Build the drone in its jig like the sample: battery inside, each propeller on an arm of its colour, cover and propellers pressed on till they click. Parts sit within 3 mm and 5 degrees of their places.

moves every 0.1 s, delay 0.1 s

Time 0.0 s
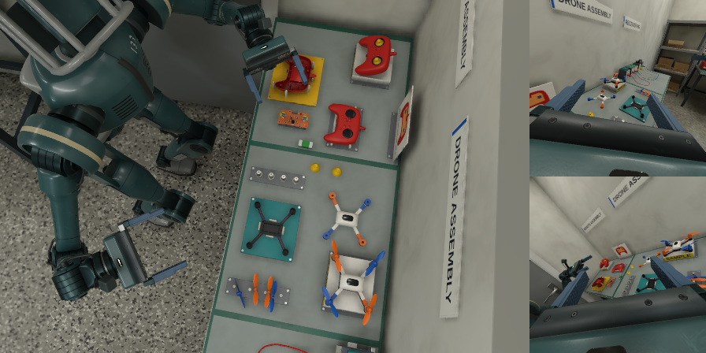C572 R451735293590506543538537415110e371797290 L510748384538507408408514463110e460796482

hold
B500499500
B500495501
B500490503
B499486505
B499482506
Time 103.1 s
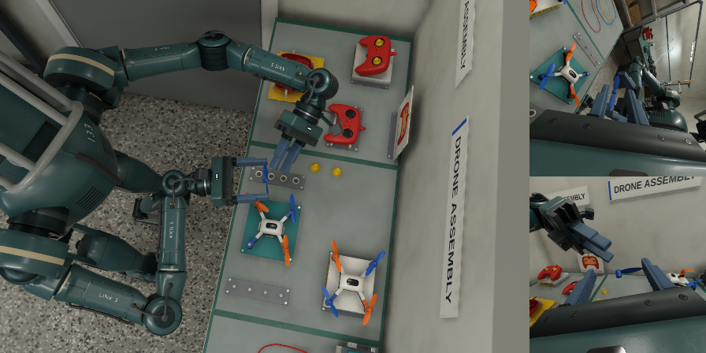C572 R500756331600496504503486401081e438772255 L506750335456541420437423496030e467748413

hold
hold
hold
hold
L495505495499501500492
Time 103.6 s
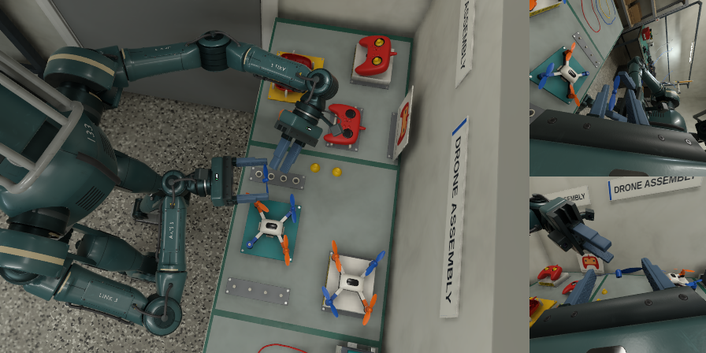C572 R500756331600496504504486401081e438772255 L506750335455540420437422496030e467748413

L489510490498502501500
L488512488498503501500
L489510490498503501500
L490508492
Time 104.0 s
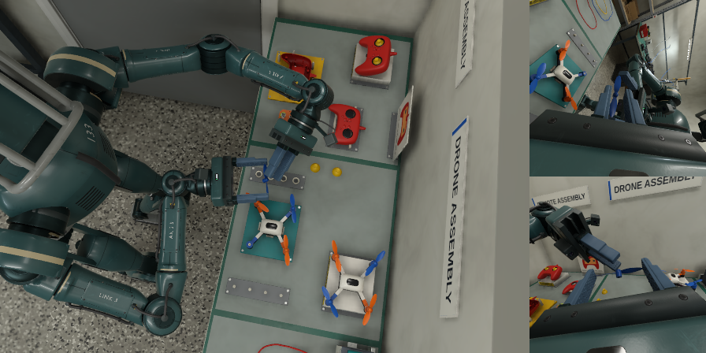C572 R500756331600496504504486401081e438772255 L502754331452538421438422500022e466751413

L492506496e499501505
L496503499e499499505
L499501500
hold
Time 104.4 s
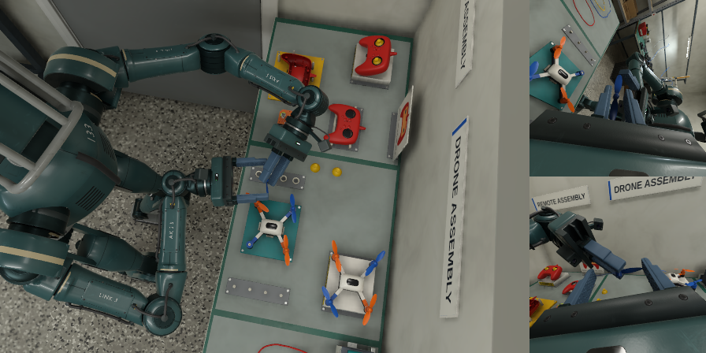C572 R500756331600496504504486401081e438772255 L499757329452537421438421501022e466753414

L500500500500500500478
hold
hold
hold
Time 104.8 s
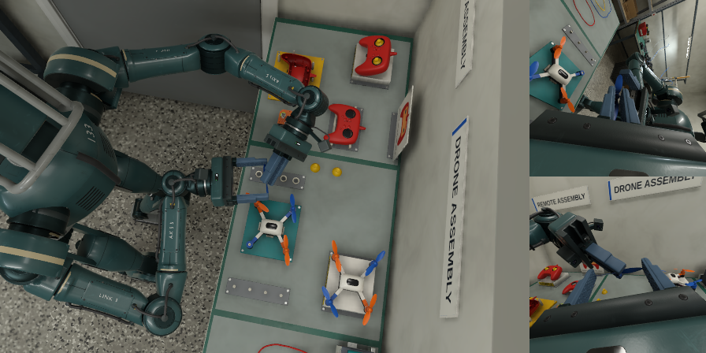C572 R500756331600496504504486401081e438772255 L499757329452537421438421501009e466753414

hold
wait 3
R500501500499500500518
hold
R500500500500500500500
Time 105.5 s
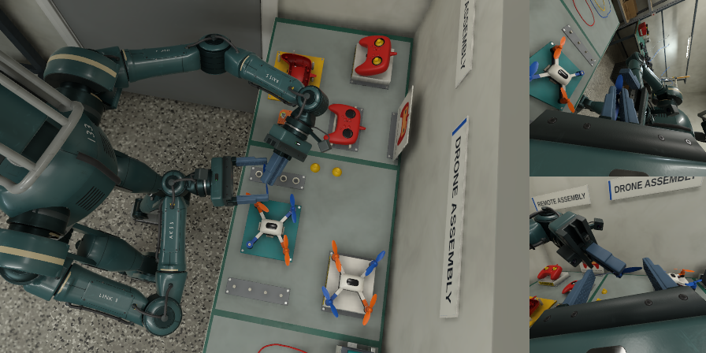C572 R500756331600497504504486401090e438772255 L499757329451537421438421501008e466753414

hold
hold
hold
R493500500
R485500499
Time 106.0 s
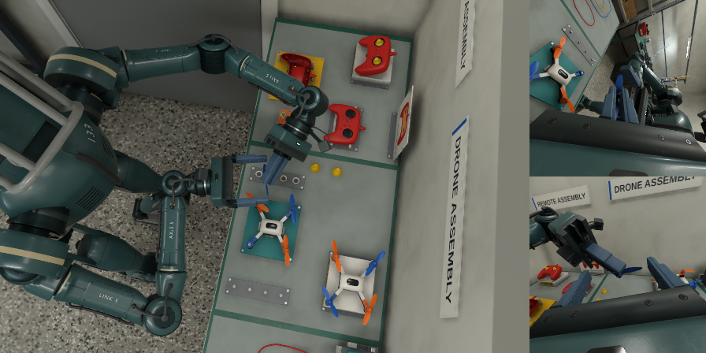C572 R499756331600496504504486401099e438772255 L499757329451537421438421501008e466753414

R479501499
R476501499
R480501499
R487500499
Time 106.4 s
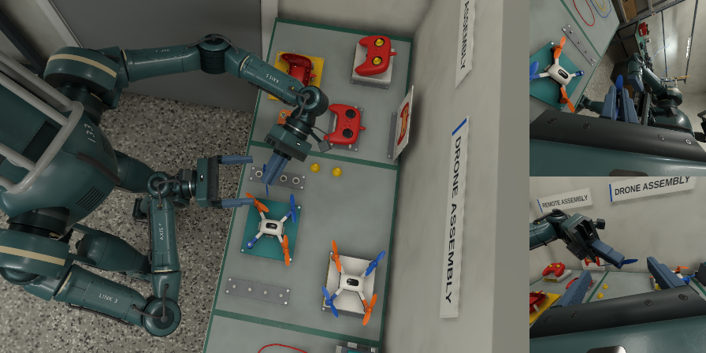C572 R490757330600496505504486401099e437774254 L499757329452537421438421501008e466753414

R493500500
hold
hold
hold
R501498489501501503500
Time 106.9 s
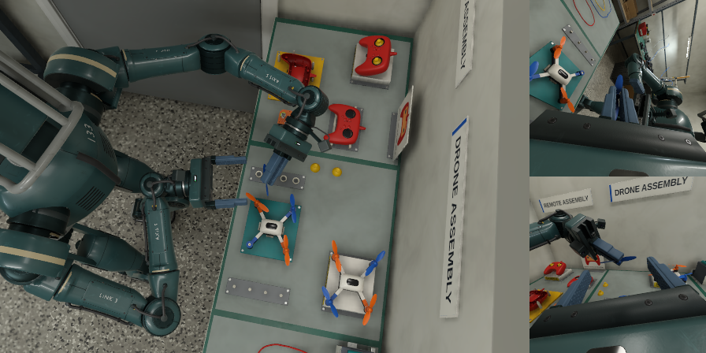C572 R487757330600497504504486401099e437775255 L499757329452537421438421501008e466753414

R502497477502502508500
R503497464503503512500e492490474
R504498456503504515500
R503500452504504517500
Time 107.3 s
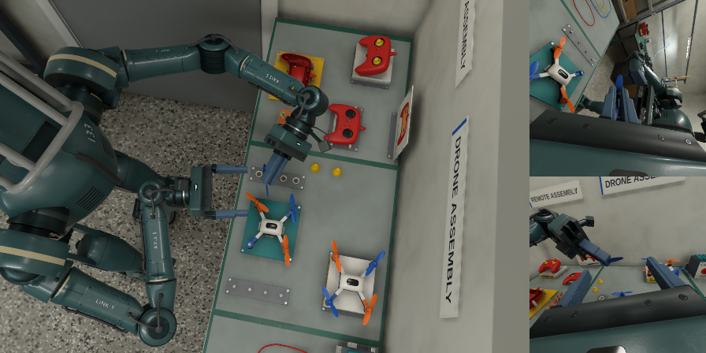C572 R488756321600507502503489401099e435773248 L499757329452537421438421501008e466753414

R503503451504505517500
R503505450504505517500
R502507449504505518500
R502510449504504518500
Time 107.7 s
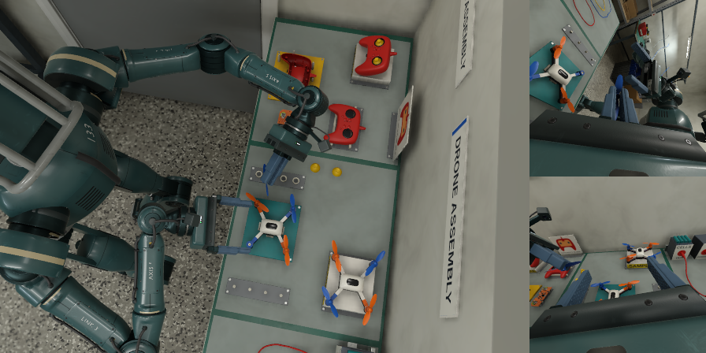C572 R490757299594533496498494400099e427768233 L499757329452537421438421501008e465753414

R502512451504504518500
R501514454503504517500
R501514458503504515500
R500512468502503511500
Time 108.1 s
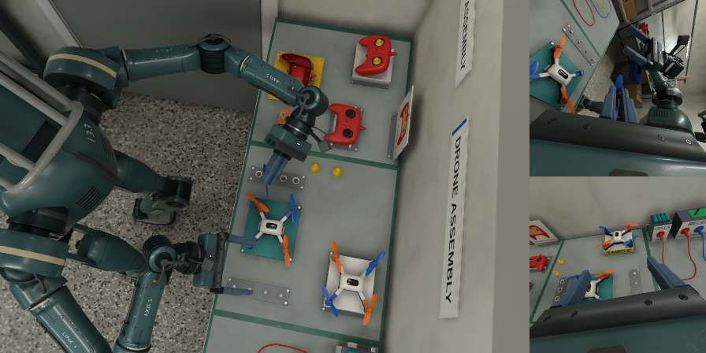C572 R490761277582557493493499400099e416763220 L499757329452537421438421501008e465753414

R500509479501502508500 L500501499500500499500
R500505489 L498505497500501496500
R500501497500501501500 L495512494500502493500
L493519491500503488500
